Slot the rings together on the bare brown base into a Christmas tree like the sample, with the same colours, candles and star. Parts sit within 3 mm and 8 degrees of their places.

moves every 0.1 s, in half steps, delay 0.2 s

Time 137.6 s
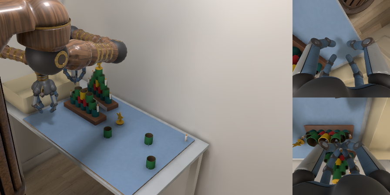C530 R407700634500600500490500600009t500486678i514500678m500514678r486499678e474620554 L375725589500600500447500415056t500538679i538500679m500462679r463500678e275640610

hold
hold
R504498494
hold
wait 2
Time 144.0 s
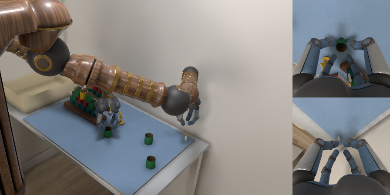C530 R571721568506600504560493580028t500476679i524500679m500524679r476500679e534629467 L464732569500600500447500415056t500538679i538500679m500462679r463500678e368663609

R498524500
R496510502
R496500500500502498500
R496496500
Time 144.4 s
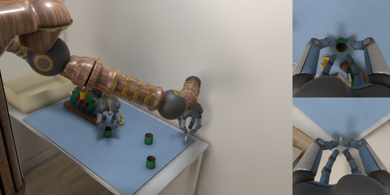C530 R574731566506600504560493580028t500476679i524500679m500524679r476500679e532634469 L464732569500600500447500415056t500538679i538500679m500462679r463500678e368663609

hold
hold
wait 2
R494496502 L496500500
hold
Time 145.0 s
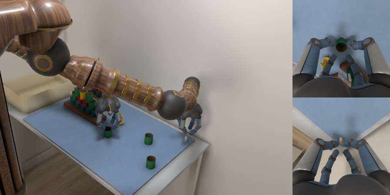C530 R574732567507600504561492579028t500476679i524500679m500524679r476500679e531635469 L464732569500600500447500415056t500538679i538500679m500462679r463500678e368663609

L496498500
hold
hold
L496510500
L496522502500498500500
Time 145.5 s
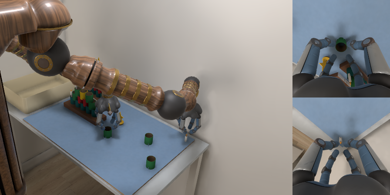C530 R573731567507600504561492579028t500476679i524500679m500524679r476500679e531635469 L463732569500600500447500415056t500538679i538500679m500462679r463500678e367663609

L496528502
L498528500t500498500i498500500m500502500r502500500
L498524500t500495500i496500500m500504500r504500500
L498520498i496500500m500504500
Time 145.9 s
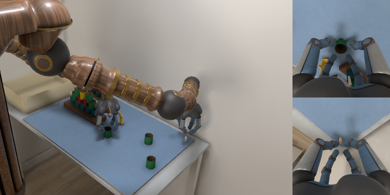C530 R573731567507600504561492579028t500476679i524500679m500524679r476500679e531635469 L463737569500600500448500415055t500538679i538500679m500463679r463500678e367665608

L498512500t500495500i496500500m500505500r504500500
L498506500t500499500i498500500m500502500r501500500
Lt500496499i494500498m500506498r506500498
Lt500495498i493500497m500507497r507500497
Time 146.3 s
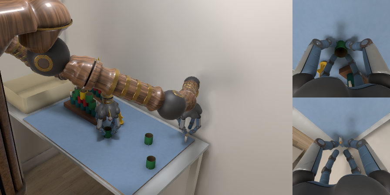C530 R573731567507600504561492579028t500476679i524500679m500524679r476500679e531635469 L463741569500600500448500415045t500532679i533500679m500467679r467500678e366666607

hold
Li494500498r505500498
L496486500
L496470500e506486512
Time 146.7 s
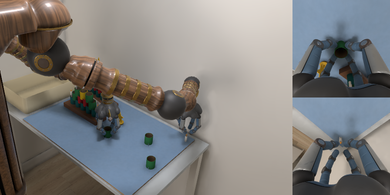C530 R573731567507600504561492579028t500476679i524500679m500524679r476500679e531635469 L463741569500600500448500415042t500530678i531500678m500469678r469500677e366666607

L496444502e508478518
L492424506500502500500e506474522
L484412518500508500500e498468532
Re502496510 L474410528500516500500e490462538
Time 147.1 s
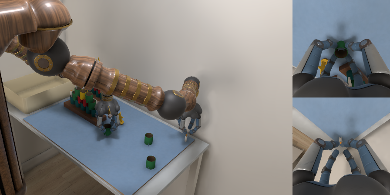C530 R573731567507600504561492579028t500476679i524500679m500524679r476500679e531635469 L463733569500600500448500415041t500530678i531500678m500469678r469500677e367663610

R496496500 L464416542500522500500e478458542
L456426552500526502500e466456544
L450436558498528502500e458456542
L448444562498528502500e450456542
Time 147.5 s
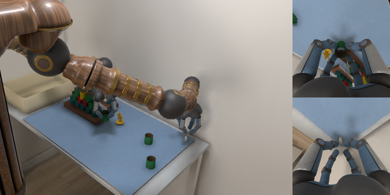C530 R573731567507600505561492579028t500476679i524500679m500524679r476500679e532634469 L457714577501600500437501422041t500530678i531500678m500469678r470500677e360654620

L446452564500528502500e444458538
L444458566500528502500e440460534
L442464568500530502500e436460532
L442468570500530502500e434460528
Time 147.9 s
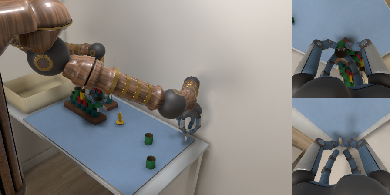C530 R573731567507600504561492579028t500476679i524500679m500524679r476500679e532634469 L446702590501600500422500438041t500530678i531500678m500469678r470500677e347645628

L440470570500530502500e434460522
L440474570500530500500e432460518
L442480568500530500500
L444484568500530502500
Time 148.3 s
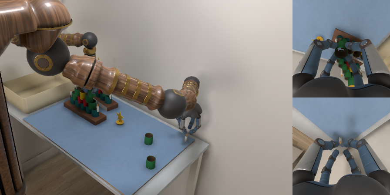C530 R573731567507600504561492579028t500476679i524500679m500524679r476500679e532634469 L433695605500600500409500458041t500530678i531500678m500469678r470500677e331636633

L446490564502530502500
L450500558502528500500
L460512546500524500500
L470520532500516502500e474488500
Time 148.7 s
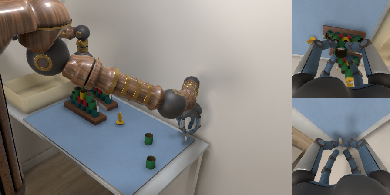C530 R573731567507600504561492579028t500476679i524500679m500524679r476500679e532634469 L423693619500600500403500477041t500530678i531500678m500469678r470500677e320631634

L484522516500508500500
L494518504
L498510500
hold
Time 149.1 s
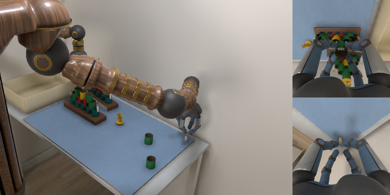C530 R573731567507600504561492579028t500476679i524500679m500524679r476500679e532634469 L416697626500600499400500491041t500530678i531500678m500469678r470500677e312630633

hold
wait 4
L500498498
hold
hold
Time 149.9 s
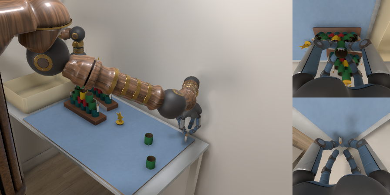C530 R573731567507600504561492579028t500476679i524500679m500524679r476500679e532634469 L416698627500600500400500490041t500530678i531500678m500469678r470500677e312630633

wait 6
R498510498 L500506498500502502500
R498522498500502500500 L500514498
R496526500 L500516498
R498524500 L498516498
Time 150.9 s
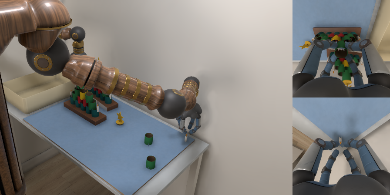C530 R573733567507600504561492579028t500476679i524500679m500524679r476500679e531635470 L416699626499600500400499491041t500530678i531500678m500469678r470500677e313631633

R498524498 L498514498
R498524498 L498514498i496500498m500504499r503500499
R498522498 L498512500t500499500i499500500m500501500r501500500
R498520498t500502500i497500500m500498500r503500500 L498510500t500501500i501500500m500499500r499500500
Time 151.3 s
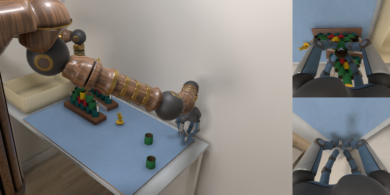C530 R573739567507600504561492579028t500476679i524500679m500524679r476500679e529638472 L417703626499600499400499491041t500530678i531500678m500469678r469500677e313633632

R498512500t500508500i491500500m500492500r509500500 L498508498t500502500i501500500m500499500r499500500
R498506498i494500500m500493500r507500500 L498506498t500502500i502500500m500498500r498500500
R498500498t500504498i494500497m500494497r507500497 Lt500502500i503500500m500497500r497500500
Rt500501500i497500500m500498500r503500499 L498498498t500503500i503500500r497500500
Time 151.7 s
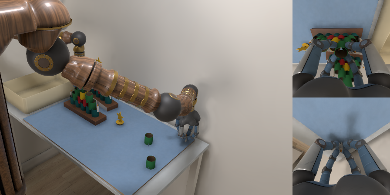C530 R573743567507600504561492579019t500481679i519500679m500520679r481500680e528640473 L417705626499600500400499491045t500532678i532500678m500468678r468500678e313634631

Rt500504501i496500501m500496501r504500501 L498486498t500503500i503500500m500498500
R498496498t500503501m500498501r503500501 L496472498t500503500m500498500r498500500
R498484498t500500499i498500499m500499499r501500499 L488458490500502500500i502500500r498500500
R496468500t500502497i494500495m500495496r506500495e506486500 L476450478r498500501
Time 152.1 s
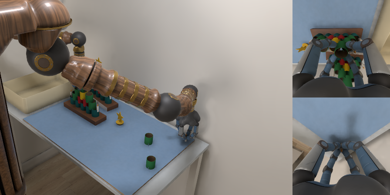C530 R573743567507600504561492579011t500485679i515500680m500516679r485500680e528640472 L416704626499600500400499491051t500535678i535500678m500465678r465500678e312633632

R484444504502498500500t500504497i492500495m500493496r508500495e514474494 L456460458500504500500m500499500e470482500
R470428508500496500500i493500496m500495497r507500496e516468488 L438480442500508500500t500498501i498500501m500502501r501500501e454492490
R446426514500492500500e514472492 L430498434500508500500t500499500i498500500m500502500r502500500e444504480
R426434521500486500500e510478500 L428512431500508500500t500496499i494500498m500506498r506500498e442512474
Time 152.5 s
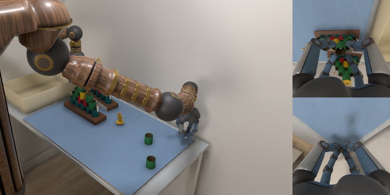C530 R571735568507600505561491579009t500485678i514500678m500514678r486499678e531635469 L410695620499600500400499494053t500537679i537500678m500464678r463500679e304629631

R414446525498484502500e506484508 L428522433498508500500t500495500i496500500m500504500r504500500e442514470
R410454527498484502500e504488516 L430530436498506500500i497500501m500503501r504500501e442514468
R406462529500486502500e500492522 L432538436498506502500t500496501i497500501m500503501r503500501e446516466
R404466529500486502500e498494526 L436546438500508502500t500495500i495500500m500505500r505500500e450516464
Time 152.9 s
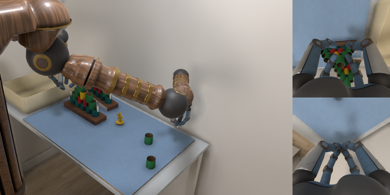C530 R554721573507600505552492585009t500486678i514500678m500514678r486499678e533631468 L394698605500600500400500500044t500532679i532500678m500468678r467500678e290632624

R404468529500484502500e498494532 L446554446500506500500t500495500i495500500m500505500r506500500e454516464
R404470529500484502500e496496536 L454560456500504500500t500494500i495500500m500505500r505500500
R404474529498486502500e494496540 L470560472498504502500i495500500m500505500r505500500
R404476529500486502500e494496542 L484552486t500497498i496500498m500504498r505500498
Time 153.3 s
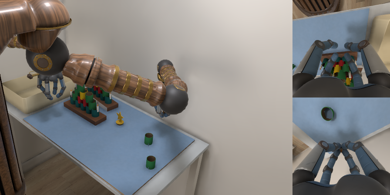C530 R536715579507600506543492590009t500486678i514500678m500514678r486499678e533629471 L382708594500600501400500504035t500527679i528500679m500472679r472500679e281635617

R404476529500486500500 L494538494t500495497i492500496m500508496r509500496
R402476529500484500500 L500522496t500501500i499500500m500501500r501500500
R402478529500484502500e486498554 L500508498t500502502
R402480527500486502500e484496558
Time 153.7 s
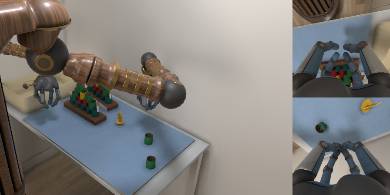C530 R515709586506600507533492594009t500486678i514500678m500514678r486499678e532628479 L378720590500600500400500506023t500521677i522500677m500479677r479500677e278638613

R402480527500486500500e482496560 Li501500501
R402480527500486500500e478500562
R402480529500486502500e474500564
R402482529500484502500e472496566
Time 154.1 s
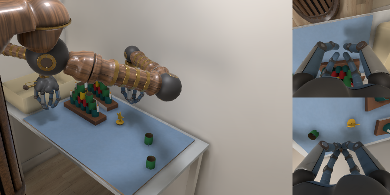C530 R490704593505600507521492597009t500486678i514500678m500514678r486499678e528628495 L378721590500600500400500506026t500523679i523500679m500478678r478500679e278638613

R402484527500484500500e468498566 L500500496
R402484527502486500500e464498568
R402486529502484502500e462498566
R404486527500484502500e458498566
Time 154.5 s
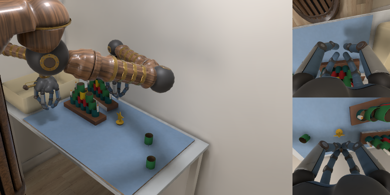C530 R468701600504600507510492599009t500486678i514500678m500514678r486499678e521627509 L378721590499600500400500506026t500523679i523500679m500478678r478500679e278638613

R406488527500484500500e454496566
R410492525502484500500e454496562
R422496521502486500500e458500550
R440500516502488502500e464502538
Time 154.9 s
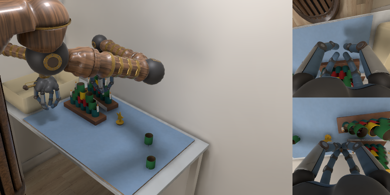C530 R447698607503600508497493600009t500486678i514500678m500514678r486499678e511626524 L378721590500600500400500506026t500523679i523500679m500478678r478500679e278639613

R464506508
R482510502i493499496m499496498
R494506500
hold
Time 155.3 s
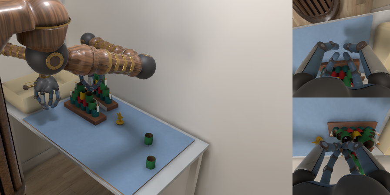C530 R435699611502600508491492599009t500486678i514500678m500514678r486499678e505626529 L378721590500600500400500506026t500523679i523500679m500478678r478500679e278638613

L500498498
hold
hold
hold
hold
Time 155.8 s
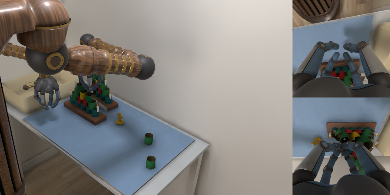C530 R435700611502600509491492599009t500486678i514500678m500514678r486499678e505627529 L378721590500600500400500506026t500523679i523500679m500478678r478500679e278638613

R504500494 L502498496
hold
hold
hold
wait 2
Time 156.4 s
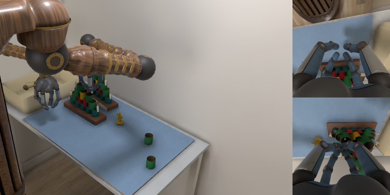C530 R435700611502600509491492599009t500486678i514500678m500514678r486499678e506627529 L378721590500600500400500506026t500523679i523500679m500478678r478500679e278639613

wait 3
R502504498500498510500
R502512500502498522500
R502516500
R502518498502500506500
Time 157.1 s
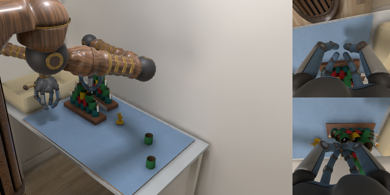C530 R435701611494599509491491599009t500486678i514500678m500514678r486499678e507630525 L378721590500600500400500506026t500523679i523500679m500478678r478500679e278639613

R498518498m500497499r508499496
R498516496t500502499i495499498r506500497
R500512496t500501499i498500499m500499499r502500499
R500514496t500499500i501500500m500500499r499500500
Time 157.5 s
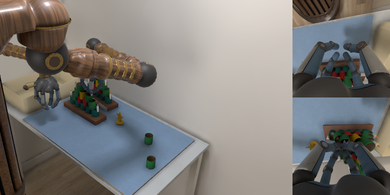C530 R435705611491599510491490599009t500486678i514500678m500515678r486499678e507633524 L378721590500600500400500506026t500523679i523500679m500478678r478500679e278638613

R500510498t500499500m500501500r498500500
R502504498t500498500i502500500m500502500r498500500
Rt500497500i502500500m500503500r497500500
Rt500497500i503500500m500503500r497500500
